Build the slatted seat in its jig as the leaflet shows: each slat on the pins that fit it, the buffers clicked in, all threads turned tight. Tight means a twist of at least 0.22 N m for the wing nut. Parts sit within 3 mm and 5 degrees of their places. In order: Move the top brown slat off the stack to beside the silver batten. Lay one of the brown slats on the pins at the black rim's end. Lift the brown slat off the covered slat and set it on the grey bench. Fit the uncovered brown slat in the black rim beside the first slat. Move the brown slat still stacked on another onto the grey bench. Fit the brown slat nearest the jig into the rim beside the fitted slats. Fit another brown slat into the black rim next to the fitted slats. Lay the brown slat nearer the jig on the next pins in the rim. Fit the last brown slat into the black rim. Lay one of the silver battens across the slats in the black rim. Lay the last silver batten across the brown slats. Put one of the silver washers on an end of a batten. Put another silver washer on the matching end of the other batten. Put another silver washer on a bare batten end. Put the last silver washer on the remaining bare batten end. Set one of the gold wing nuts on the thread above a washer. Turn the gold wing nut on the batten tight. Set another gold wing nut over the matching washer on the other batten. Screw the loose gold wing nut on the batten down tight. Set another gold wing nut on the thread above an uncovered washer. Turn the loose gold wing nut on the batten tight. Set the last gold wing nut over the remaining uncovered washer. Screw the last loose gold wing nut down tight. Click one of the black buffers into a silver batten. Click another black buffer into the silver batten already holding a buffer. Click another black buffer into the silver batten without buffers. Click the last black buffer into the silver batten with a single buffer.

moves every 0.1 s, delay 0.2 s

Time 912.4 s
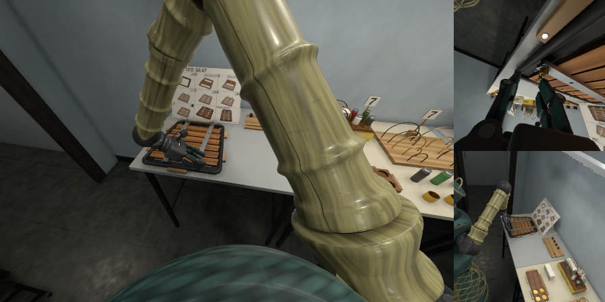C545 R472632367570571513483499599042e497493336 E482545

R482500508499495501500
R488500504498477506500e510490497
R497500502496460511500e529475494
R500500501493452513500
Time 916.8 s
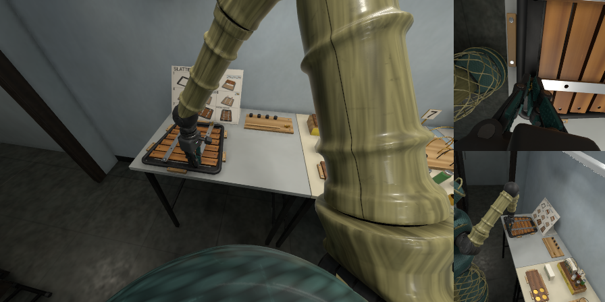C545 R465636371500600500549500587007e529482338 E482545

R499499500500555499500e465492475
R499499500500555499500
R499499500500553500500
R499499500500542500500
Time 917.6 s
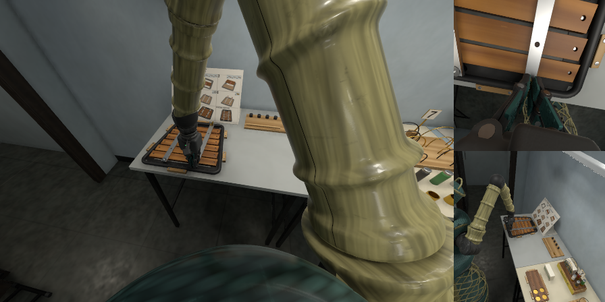C545 R465636371500600500595500468007e503477320 E482545

R500499500500508500500
R500499500500508500500
R500499500500507500500
R500499500500507500500
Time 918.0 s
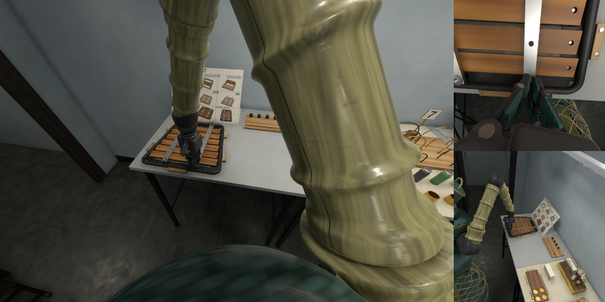C545 R465636371500600500591500458007e500477318 E482545

R500499500500508500500e498500497
R500499500501508500500
R500499500501507500500
R500499500500507500500
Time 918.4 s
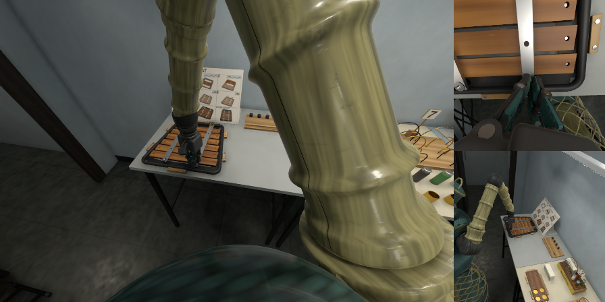C545 R465636371500600500586500450007e499477317 E482545

R500499500500508500500
R500499500500508500500e498499498
R500499500500508500500e500499500
R500499500500508500500e501499500
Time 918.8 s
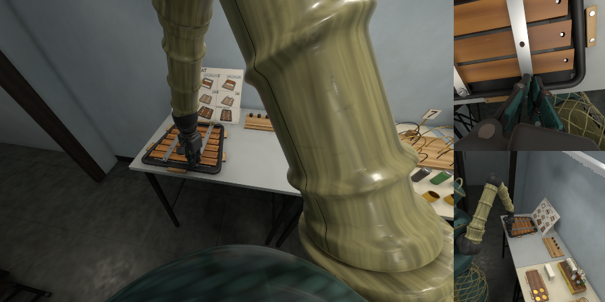C545 R465636371500600500580500440007e497477316 E482545

R500499500500508500500e502499500
R500499500500508500500
R500499500500508500500
R500499500500508500500
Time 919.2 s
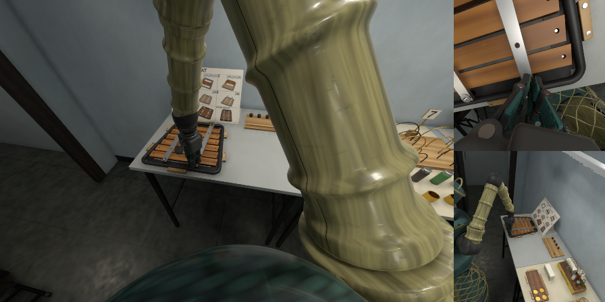C545 R465636371500600500573500432007e498477316 E482545

R500499500500508500500
R500499500500508500500e499499498
R500499500500508500500e501499500
R500499500500508500500e502499501
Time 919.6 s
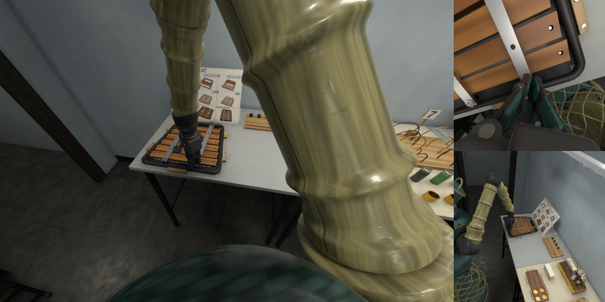C545 R465636371500600500566500425007e496477315 E482545

R500500500500500500500e500500500
hold
hold
hold
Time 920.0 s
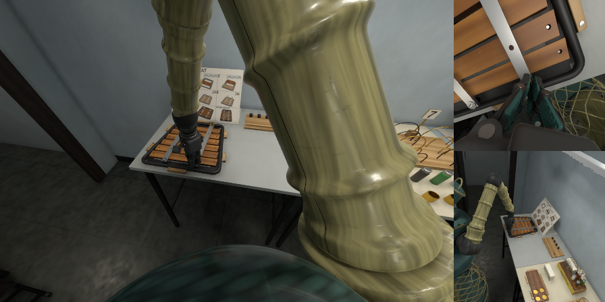C545 R465636371500600500564500423007e497477316 E482545

hold
R500500500500501500515
hold
hold
hold
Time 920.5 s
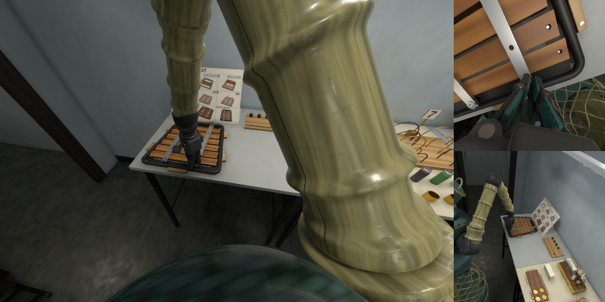C545 R465636371500600500564500423009e497477315 E482545

hold
R500496500
R501490500
R510485505500501500500
